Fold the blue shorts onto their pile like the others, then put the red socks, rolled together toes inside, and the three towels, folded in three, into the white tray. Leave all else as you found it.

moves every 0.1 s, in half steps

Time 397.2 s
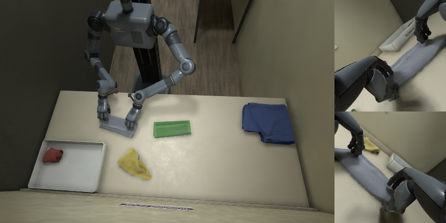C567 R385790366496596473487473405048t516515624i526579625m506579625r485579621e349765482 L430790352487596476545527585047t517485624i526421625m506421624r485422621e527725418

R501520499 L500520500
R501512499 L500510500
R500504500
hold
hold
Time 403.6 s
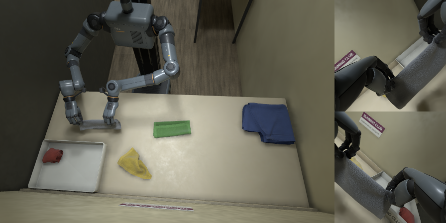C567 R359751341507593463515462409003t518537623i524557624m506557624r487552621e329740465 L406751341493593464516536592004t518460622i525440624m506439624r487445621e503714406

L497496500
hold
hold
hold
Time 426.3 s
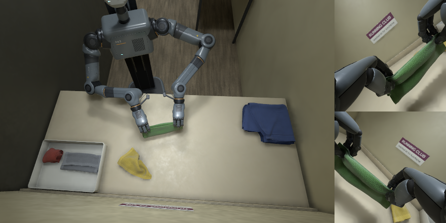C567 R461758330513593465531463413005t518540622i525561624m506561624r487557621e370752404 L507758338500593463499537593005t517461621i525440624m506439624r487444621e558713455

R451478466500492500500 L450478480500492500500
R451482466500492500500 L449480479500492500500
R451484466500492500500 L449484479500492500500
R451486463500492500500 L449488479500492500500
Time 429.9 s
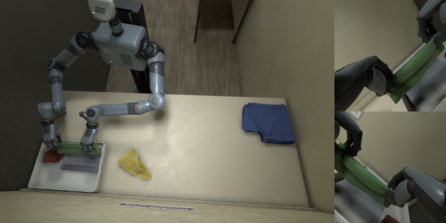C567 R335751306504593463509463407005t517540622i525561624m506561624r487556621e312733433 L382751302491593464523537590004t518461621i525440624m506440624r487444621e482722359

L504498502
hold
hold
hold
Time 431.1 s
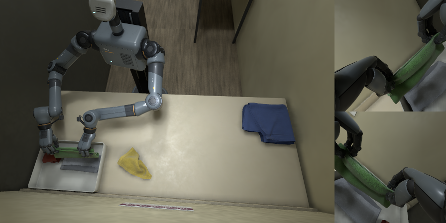C567 R331751298504593462509462408005t517540622i525561624m506561624r487556621e314732427 L378752294490592463524538589004t518461621i525440624m506440624r487444621e477722358

R485504468497502500500 L485502465497500500500
R485504468 L485504465496500501500
R483504467497500500500 L483504467
R483506467494502500500 L483506467497502503500e475492499
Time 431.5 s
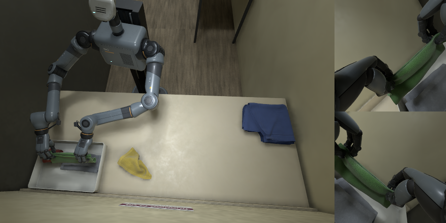C567 R328753291504592460508460409005t517540622i525561624m506561624r487556621e317731422 L374752287490592461524540589004t518461621i525440624m506440624r487444621e472721359

R485508468 L483508467496502501500
R486510470497502500500 L486510467
R486510470494502500500 L487512468496502501500
R489516470 L490516468
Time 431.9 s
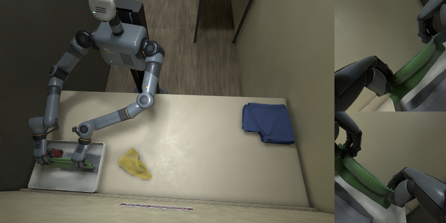C567 R324755284503590458507457410005t517540622i525561624m506561624r487556621e320731416 L371755279489591459524542587004t518461621i525440624m506440624r487444621e466721359

R492522473496500501500 L493522471496500501500
R496528477494500500500 L496528477496500501500
R498532483 L499534484496500501500
R499534487497502500500i499492498 L501536489496500501500
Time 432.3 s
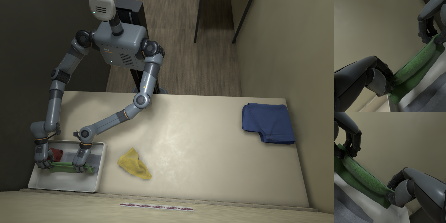C567 R323762279503589455507455411005t517540622i525561624m506561624r487556621e324731412 L370762275488589457524545586004t518461621i525440624m506440624r487444621e461723361

R499536493497502500500 L500536492
R499538496497500500500 L500536494
R499538501500500500500m500495499 L500536503
R501536510504500502500t501509497 L501536510503500500500e500508503
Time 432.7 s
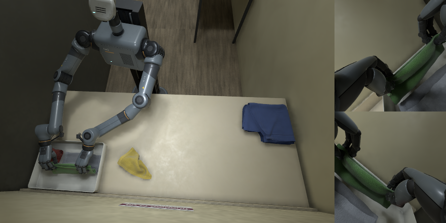C567 R323770279503589455507455411005t517540622i525561624m506561625r487556621e327734411 L370770274488589456524545586004t518460621i525440624m506440624r487444621e459727363

R502530520508500500500i499492497m500495498 L503530519509500498500
R503522524511500501500t501510497m500495498r500499500 L504522526513500496500
R503518530515500502500 L503520530516500497500
R503518533520500501500i499492497 L501518531517500495500
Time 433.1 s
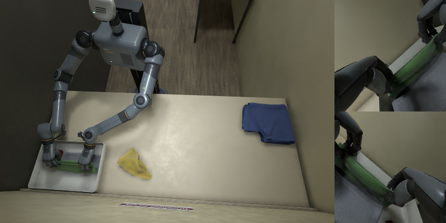C567 R324775285502593464507464407005t517540622i525561624m506561625r487555621e326735414 L370775280490593465525536590004t518461621i525440624m506440624r487444621e460727363

R504518531520500501500 L503518533519500494500m500504499
R503520530521500503500m500495498 L503520530520500495500
R503524527521500503500i499491498 L503524527520500495500
R503526524518500502500 L501526526517500495500t500491497r500501500
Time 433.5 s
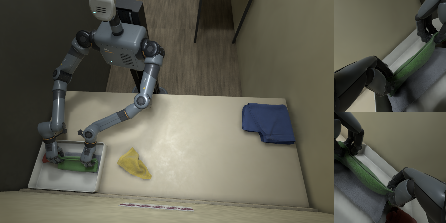C567 R325780292501598479507478403005t517539622i525560624m506560625r487555621e324735415 L371781287494598479526522594004t518461621i525440624m506441624r487444621e461728363

R502528523517500501500t502511496m500495498 L502528523516500494500
R503528521514500501500t502512496i499491497m500494498r500499500 L502528520514500495500
R501524516511500501500 L501524516511500498500t500490497i499507498
R501520510508500500500 L502518511509500498500
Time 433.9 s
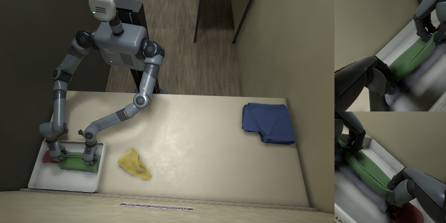C567 R325786296501599488507488401004t517539623i525559625m506559625r487554621e324735415 L371786291497599489527512596004t518461622i525441624m506441624r487445621e459729364

R501510504
Rr500499500 Lt501489496i499508497m500504498
Lr500501500
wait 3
Rt502513495
hold
Rt501512496
R500500503i499492497 L501500501
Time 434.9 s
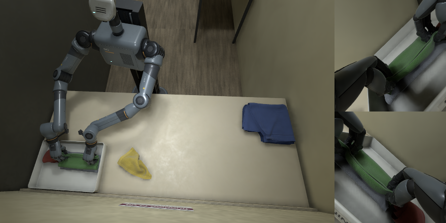C567 R325787296501599489507489401004t517539623i525559625m506559625r487554621e324735415 L371787292497599490527511596004t518461622i525441624m506441624r487446621e459729364

R500500506501498501500t501509497i499493498m500496499r500501500 L503500503t500491497i499507498m500503499r500499500
R500498506t501504499i500496499m500498499r500503500 L501500504t500498499i500503499m500501499r500497500
R498498504t500493501i500504500m500504500r499508499 L501500504t499509501i500495500m500495500r499492500
R498498504t500492501r499508500 L503498506i500496500m500497500r499492500
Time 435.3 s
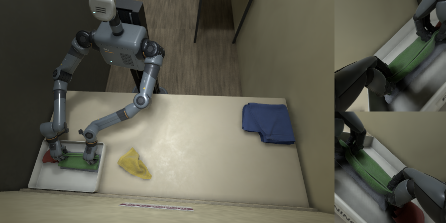C567 R325787297500599490508490401010t517535624i525561625m506561625r486559621e324735416 L372787292497599490527511596011t517466623i525438624m506438624r486440621e460730364

R500498506t500492500i500504500m500505500r499508500 L503498506t499511502i501494501m500494501r499491500
R500498506t500493500i501505500m500504500r499506500 L501498504t499506501m500496501
R500498506i501505500m500504500r500505500 L501498504t500506500i501494500m500494500r499494500
R501496504t500496500i500504500m500504500r500504500 L501498504t500502500i500497500m500497500r500497500
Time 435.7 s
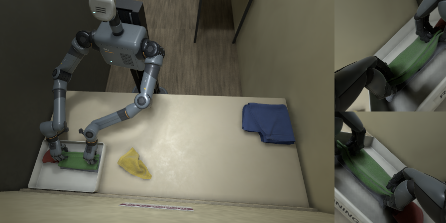C567 R325786298500599490508490401023t517527624i525567625m506566625r486566621e323735417 L372786293497599490527511596024t517474624i525433625m506433625r486433621e461730364

R501496504t500496500i500504500m500504500r500505500 L501498504t500503500i500497500m500496500r500496500
R500496503m500504500 L501496504i500498500
R500498503t500495500i500504500m500505500r500505500 L501496504t500505500i500495500m500495500r500495500
R500498503t500494500i500505500m500506500r500505500 Lt500506500i501495500m500495500r500495500
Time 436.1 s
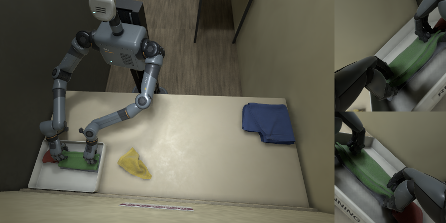C567 R325786299500599490508490401033t517522624i526572625m506572625r485572621e322735418 L372786294497599490527511596034t517478624i526428625m506428625r485427621e462730364

Rm500504500 L500498503
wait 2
L501500499
Lt500499500m500501500
R500492500i500501500r500501500e494490500 L500492500t501500500i500499500m500499500
